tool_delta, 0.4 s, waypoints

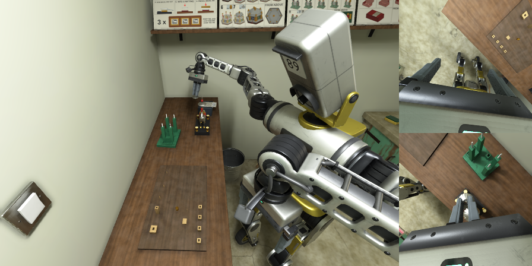R -38 513 1078, -20 94 -28, -81 0 59, 12. L 129 430 221, 0 100 0, -47 0 88, 110. Base. Camera 809, -2 61 80, 100 3 0

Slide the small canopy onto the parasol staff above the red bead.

R427506472497499506496 L500500500 B500500500
